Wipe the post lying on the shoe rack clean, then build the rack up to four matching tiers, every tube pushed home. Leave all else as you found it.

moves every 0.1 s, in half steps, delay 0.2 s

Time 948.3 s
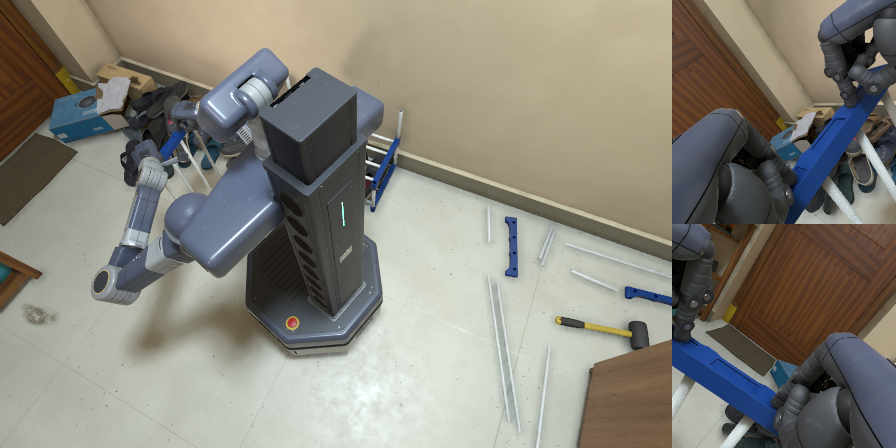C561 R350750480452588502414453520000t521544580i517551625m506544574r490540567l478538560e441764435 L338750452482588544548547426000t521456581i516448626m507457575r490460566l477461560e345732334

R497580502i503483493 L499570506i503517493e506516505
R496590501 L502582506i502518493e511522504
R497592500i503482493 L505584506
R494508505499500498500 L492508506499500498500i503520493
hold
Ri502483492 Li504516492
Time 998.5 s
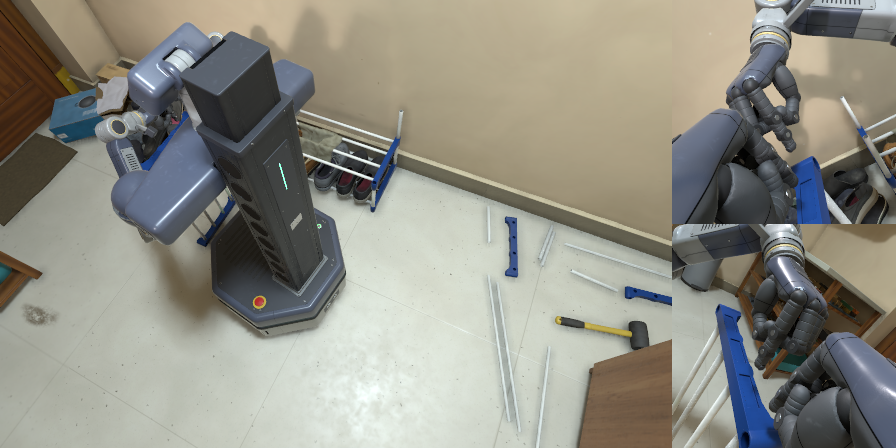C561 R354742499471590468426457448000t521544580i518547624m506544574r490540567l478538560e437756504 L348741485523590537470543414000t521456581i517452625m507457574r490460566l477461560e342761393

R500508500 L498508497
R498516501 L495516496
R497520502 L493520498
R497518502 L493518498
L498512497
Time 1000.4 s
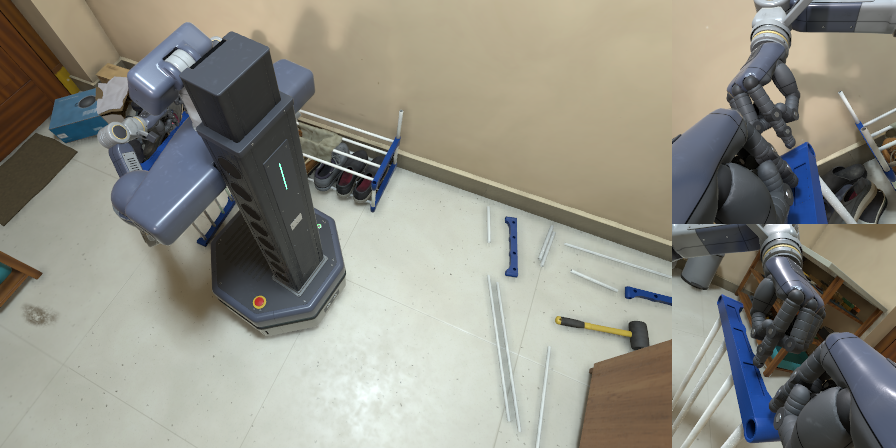C561 R353747500471590467426457448000t521544580i518547624m506544574r490540567l478538560e438758502 L346748485523590537470543415000t521456581i517452625m507457574r490460566l477461560e344763390

L500508497
Ri499501500 L500504497
hold
hold
R502504499i499502501 L502510499i500502499
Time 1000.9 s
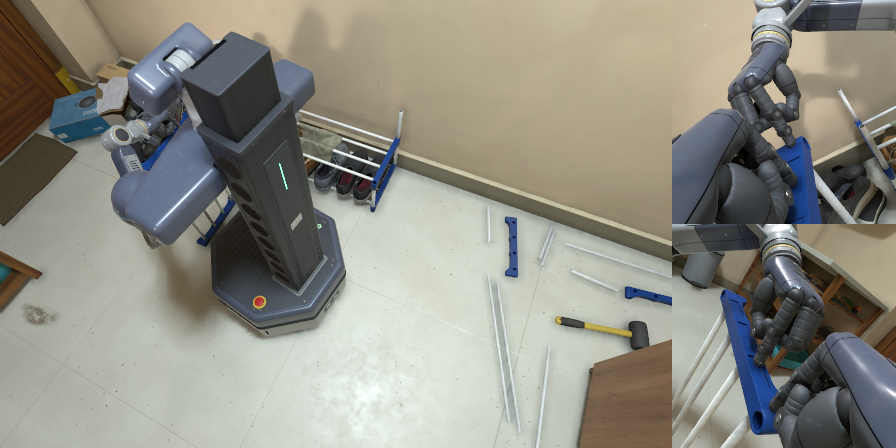C561 R354750500471590467426457448000t521544580i517547624m506544574r490540567l478538560e439759500 L346750484523590537470543415000t521456581i517451625m507457574r490460566l477461560e345764389

R502508499 L500514497
R502510499i499503501 L500518497i501503499
R502514499 L500524497i500501500
R502518499 L502528496i500502500
R502522499 L503532498i500504499
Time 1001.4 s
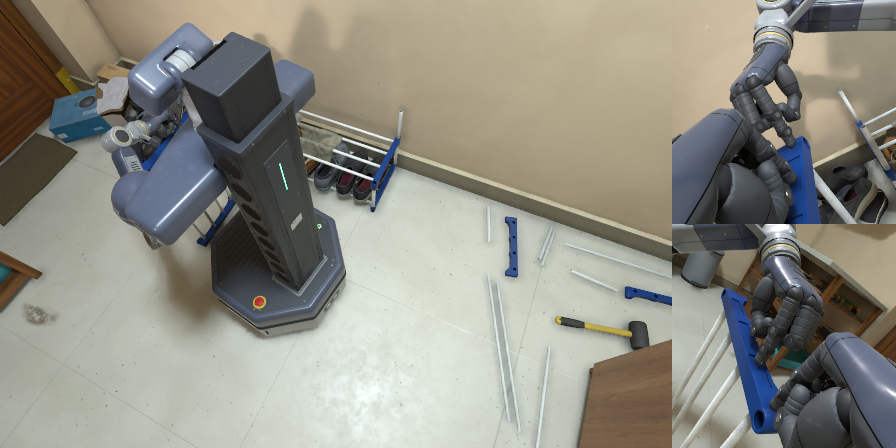C561 R354750500470590468427457448000t521544580i517548625m506544574r490540567l478538560e439759500 L346750484523589539471544415000t521456581i517449626m507457574r490460566l477461560e346764388

R502526499 L502536499i501507498
R500530497i500498499 L502540499i501508498
L503540500
L504540502i502510497
Ri501492497 Li502514496
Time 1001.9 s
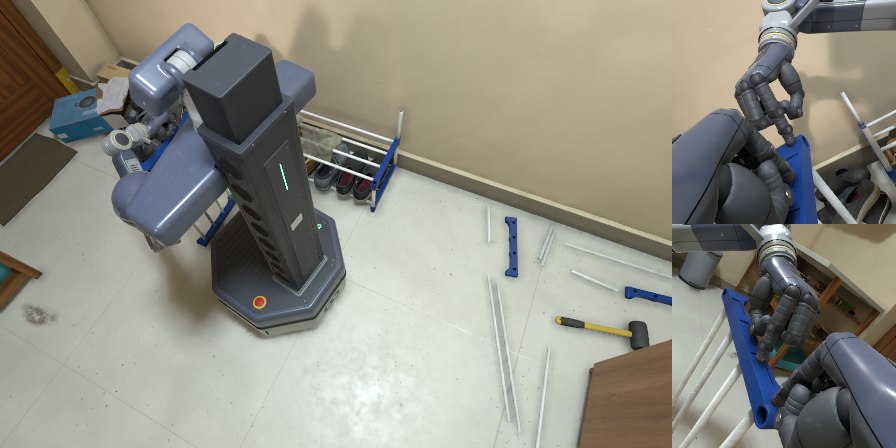C561 R355751501468589467427455448000t521544580i516553626m506544574r490540567l478538560e439760498 L346751483523589541471546416000t521456581i516445626m507457574r490460566l477461560e347765387

Ri501492498 Li503515495
R498530497 Li502513496
R496534498i501491497 L503544500i503515495
R497536500i502490497 L503550500i502515494
R497540500i502489496 L503554500i503517494
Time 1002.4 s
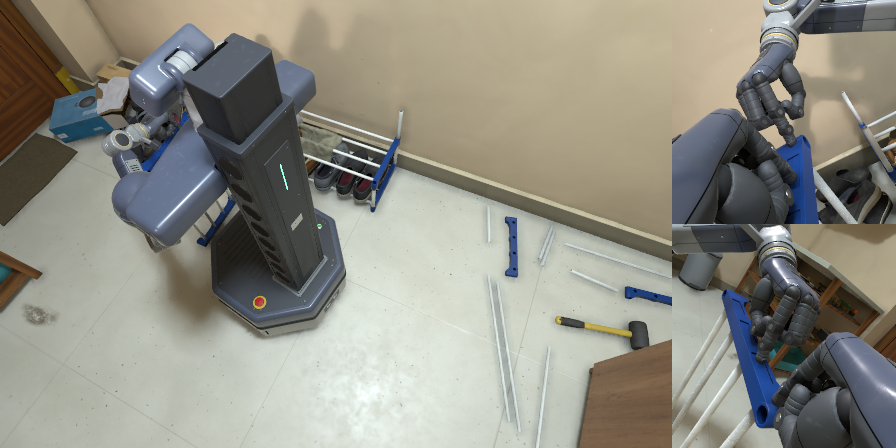C561 R355751501468589467427455448000t521544580i516554626m506544574r490540567l478538560e439760498 L346751483523588541471546416000t521456581i517447626m507457574r490460566l477461560e348765387

R497542500i502488496 L503556500
R496542498i502486495 L502558503i503520492
R494544499i502485495 Li499519493
Ri503485495 L510556503i497520492
R493544500i503484495 Li497523491
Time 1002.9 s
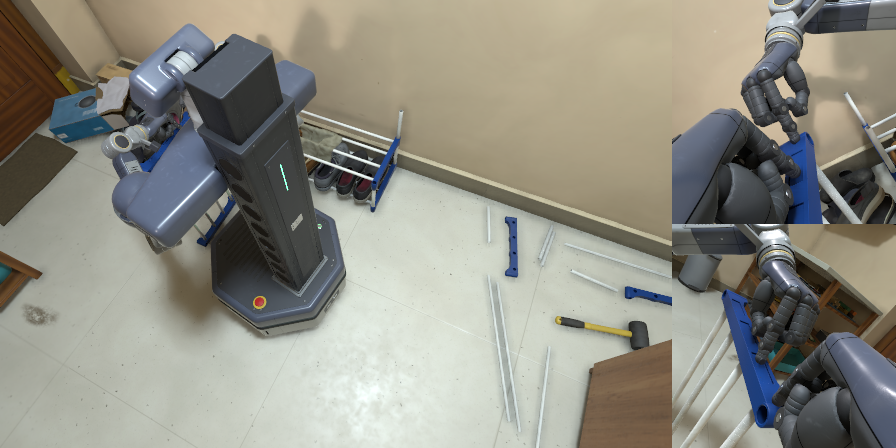C561 R356751501467588466428454448000t521544580i516554626m506544574r490540567l478538560e440761497 L345751483522588543472548417000t521456581i524444627m507457574r490460566l477461560e348766386

Ri502485495 Li506526490
Ri502484495 L502556506i506527489
Ri503481493
Ri504480493 Li505525490
Li506525489
Ri501481493 Li506526489
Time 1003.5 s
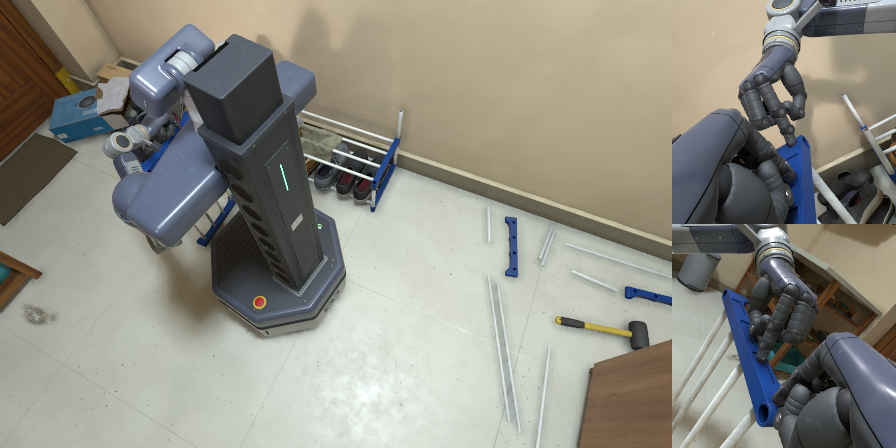C561 R356751501467588467428454449000t521544580i517554626m506544574r490540567l478538560e440761497 L347751483523587543471548417000t521456581i516445626m507457574r490460566l477461560e348766386

Ri501480492 Li506527488
Ri503479492
Ri505478491 Li507528487
R497544502i504477490e506504495 L500558503i507529487
R495544506i505477490 L499558506i507530486
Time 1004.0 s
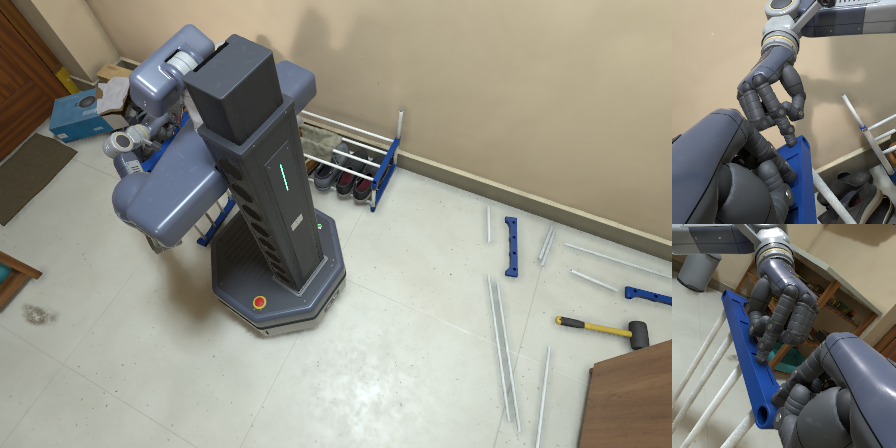C561 R356751501467588466428454448000t521544580i516552626m506544574r490540567l478538560e440761498 L347751483523588543471548417000t521456581i516445626m507457574r490460566l477461560e348766386

R494544509i505476490 L498558507
Ri505475489 Li508531485
Li508532484
Ri506475488 L500558503
hold
Ri506474488 Li508532484
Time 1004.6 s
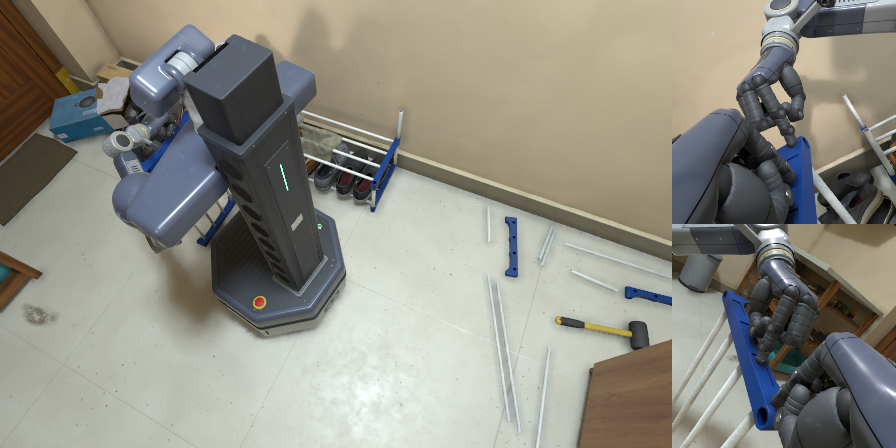C561 R355751501468588466428454448000t521544580i517552626m506544574r490540567l478538560e440760499 L347751484523587543471548417000t521456581i516447626m507457574r490460566l477461560e348766386

R498546507 L500560503i508532483
Ri506473487 Li508533483
hold
hold
R497546510i506472486 L501560502i508532483
L502560503
R497546510i507471486
R498546511i507471485 L501560504
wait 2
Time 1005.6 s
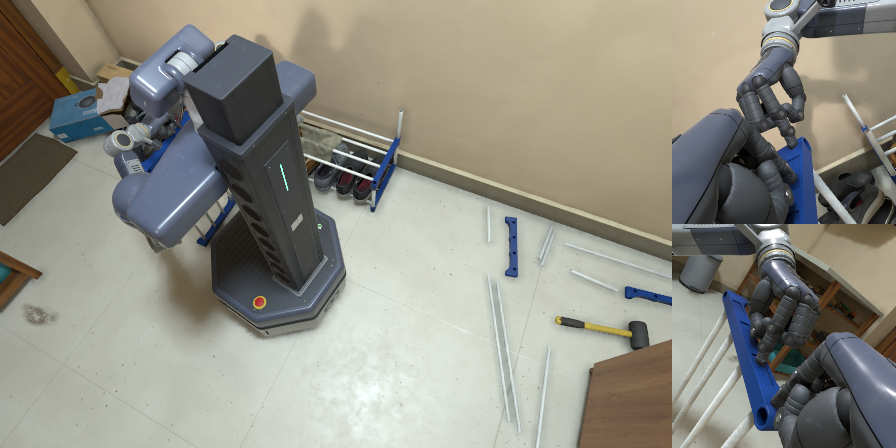C561 R355751501468588466428454448000t521544580i517551625m506544574r490540567l478538560e440760499 L347751484523587543471548417000t521456581i516448626m507457574r490460566l477461560e348766387

L501560502
R498546511
Ri507471485
L502560503
Ri507470484
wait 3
R497538510 L501552502
R496530508 L501544504
R495524506 L500536503i508531483
R497518502i507471484 L500528500
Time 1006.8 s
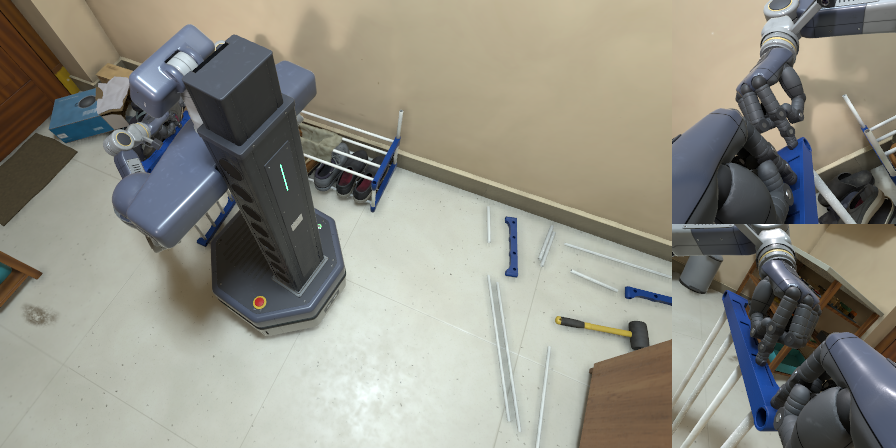C561 R355751501468588466428454448000t521544580i517550625m506544574r490540567l478538560e440760499 L347750485523588542471548417000t521456581i517449625m507457574r490460566l477461560e347765387

R497512500 L499522498
R498508501 L498518497
R498504501i506478487 L498514497i507523485
R500504503i505480488 L500512497i506518488
Ri505483489
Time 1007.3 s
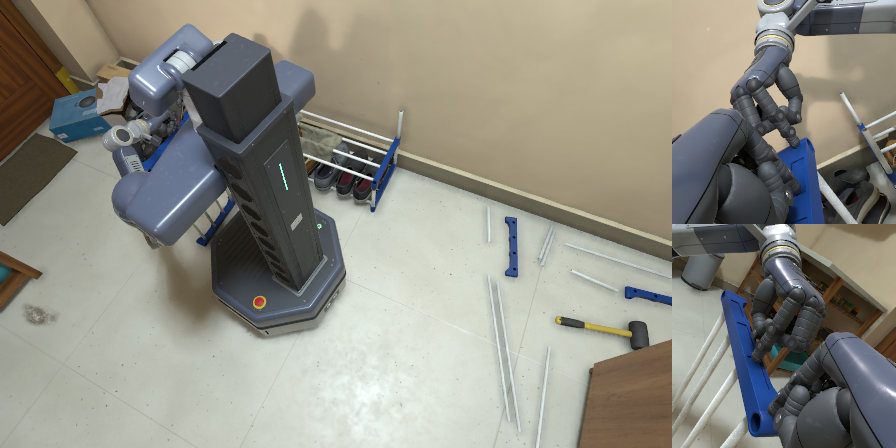C561 R354750500470589467427456448000t521543581i518542622m506544574r490540567l478538560e439759500 L347749485523589539471545416000t521457580i519461621m507457574r490460566l477461560e346764389

Ri504485491 L500514497i503510493
R502506503 Li504512492
Ri504488492 Li502506497
Ri503489493 Li503508496
Ri503491494 Li501502499
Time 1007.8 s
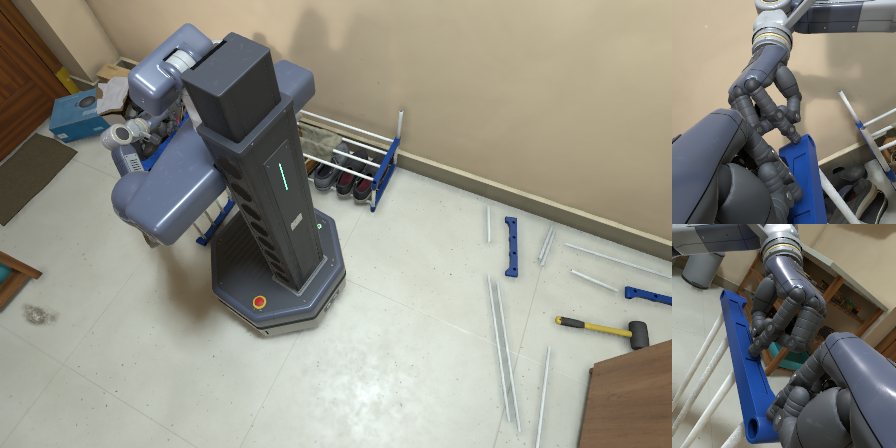C561 R354749500471590467427457448000t521542581i519537620m506544574r490540567l478538560e439759501 L347749485523590538471543415000t521457581i520468617m507457574r490460566l477461560e345764390

Ri501497498
R500502500i501499499 L502512499i501503498
R500496500i501496498 L502506499i501504498
R500488500i501498499 L502496499
R502480499i499506504 L503486500i500501500
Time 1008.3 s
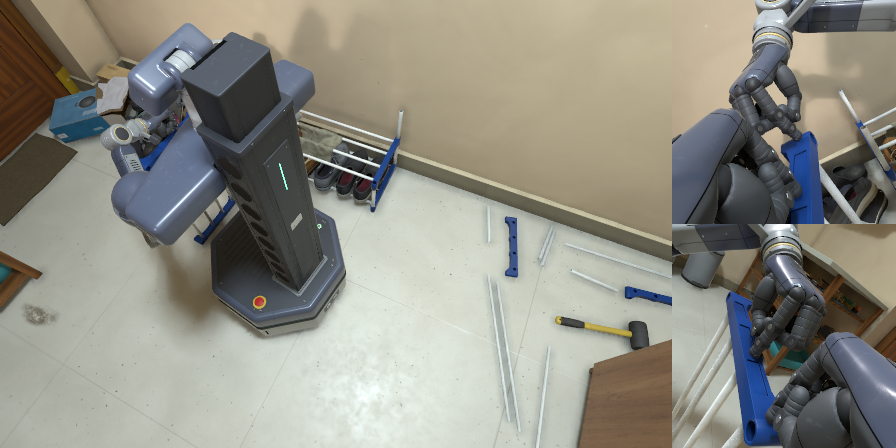C561 R354750501471590467426457448000t521543581i520535619m506544574r490540567l478538560e439759501 L347749485523590538471543415000t521457581i519464620m507457574r490460566l477461560e345764389

R502482499i498508504 L503486500i499496502
Ri499508504 Li499493503
R500500497 L500498497i499493503
Ri500502501 Li499495502
Ri499502501
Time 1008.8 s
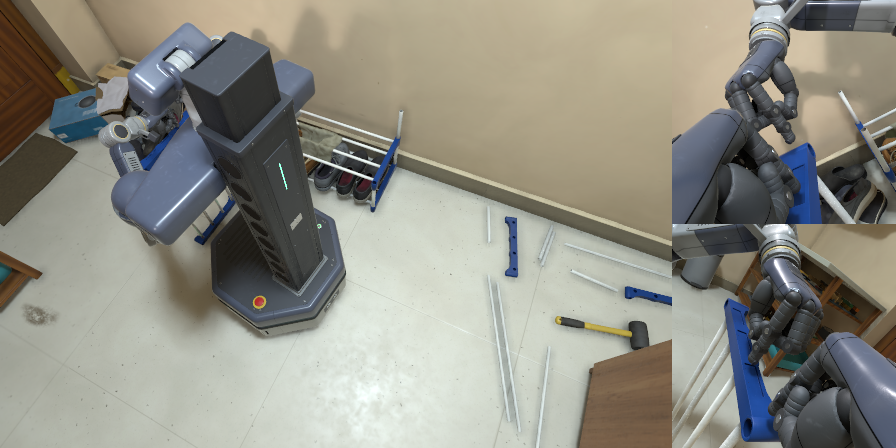C561 R354746501471590467426457448000t521543581i518543623m506544574r490540567l478538560e438757503 L347747485523590537470542414000t521457581i518457623m507457574r490460566l477461560e344763391

Ri499502501
Ri499502501
R502502499i500502501 L500504500
hold
hold
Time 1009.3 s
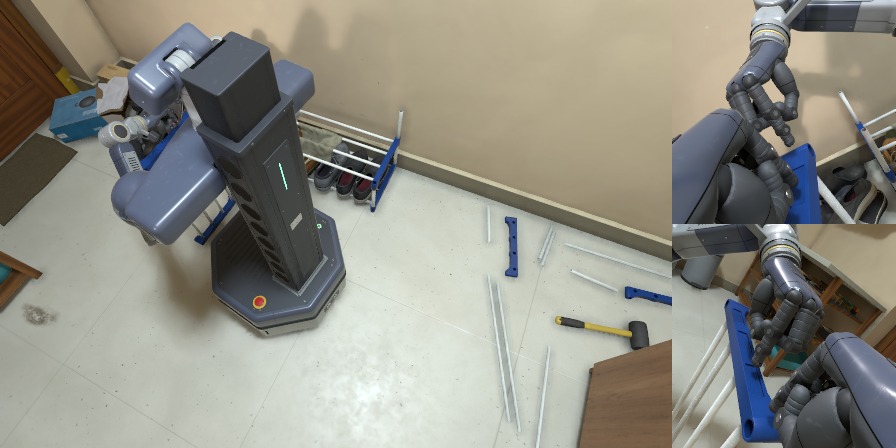C561 R354746501471590467426457448000t521544580i517547624m506544574r490540567l478538560e438757503 L347747485523590537470543414000t521456581i517452624m507457574r490460566l477461560e344763391

R499500496 L499498496
R492494483 L492492483500498500500
R484486469 L484486469500496500500
R473488448 L473488448502494499500
R462496431e484506492 L462496431502492499500
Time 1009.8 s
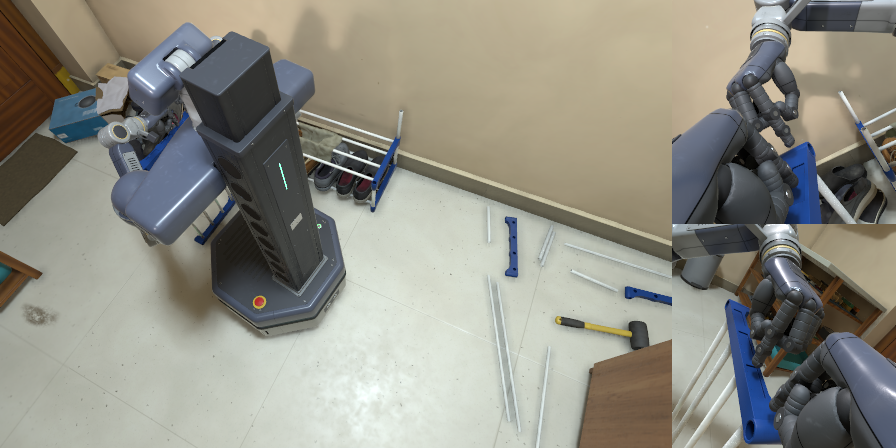C561 R353746500471590467426457448000t521544580i518548625m506544574r490540567l478538560e438757502 L346747484522590537471542414000t521456581i517452624m507457574r490460566l477461560e344763390

R458500424498498501500e483506490 L456498423500492500500
R459500423 L456498423500492500500
R459500423 L456500423500492500500
R459500423 L458500424500492500500
R460500425 L458498424500492500500
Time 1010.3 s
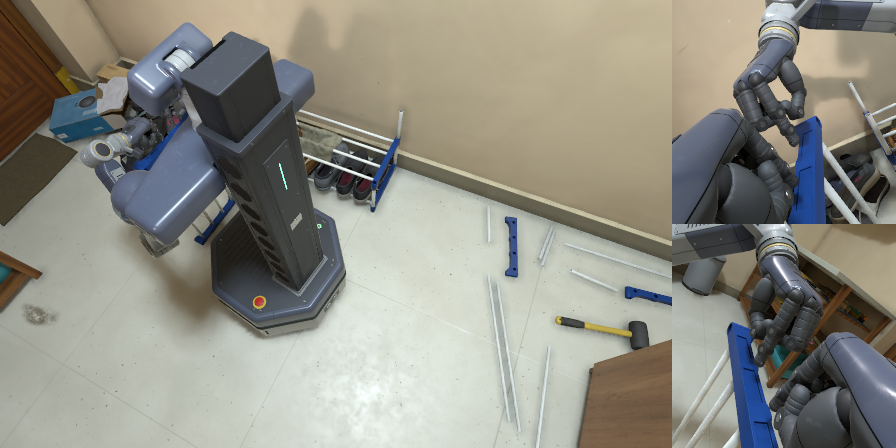C561 R343745482471590466427457447000t521544580i518548625m506544574r490540567l478538560e433759501 L336745466520590540478544413000t521456581i517452625m507457574r490460566l477461560e347766381

R462500426 L459498426500492500500
R466500435500498503500 L463498435500494500500
R474500449 L474500449499494498500
R487500472 L487500472
L496500491
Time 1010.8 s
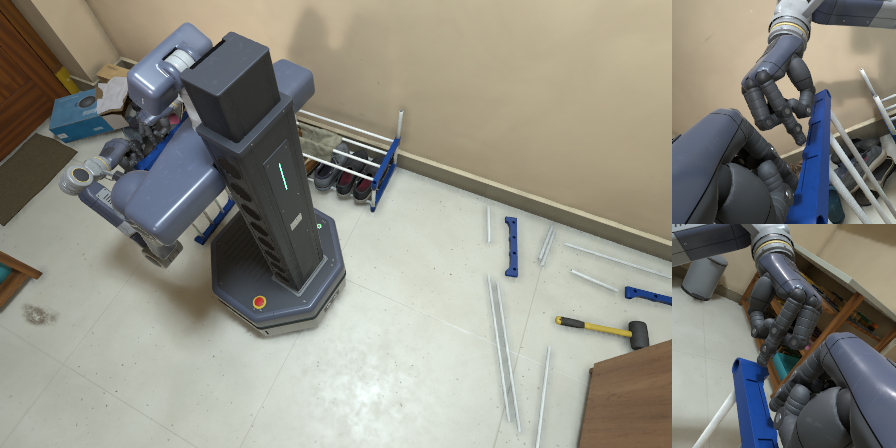C561 R333745462471590466428456446000t521544580i518548625m506544574r490540567l478538560e424759498 L324744446517589542484545412000t521456581i517452625m507457574r490460566l477461560e350768375

hold
hold
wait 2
L503498500
L501498502
hold
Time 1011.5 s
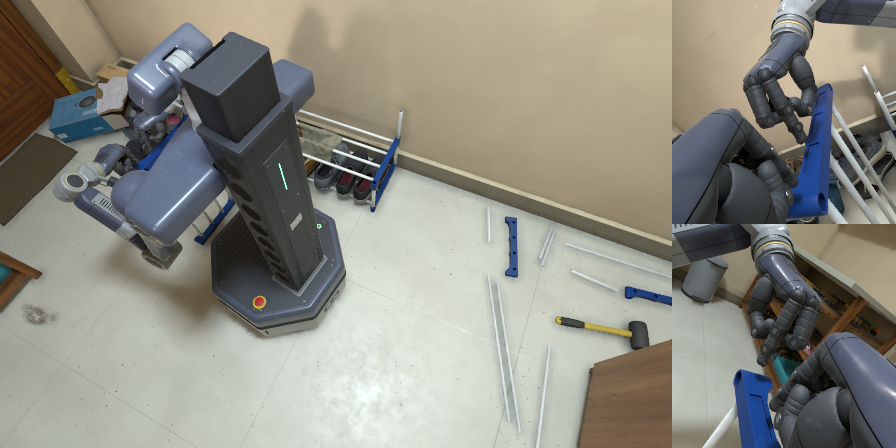C561 R331745458471589466428456446000t521544580i518548625m506544574r490540567l478538560e422759498 L322745443517589542486544411000t521456581i517452625m507457574r490460566l477461560e350768374

hold
hold
R502508499e505500504 L502508499
R500516497e509504498 L503516500
R500520497 L503518500
R502520499 L502518499
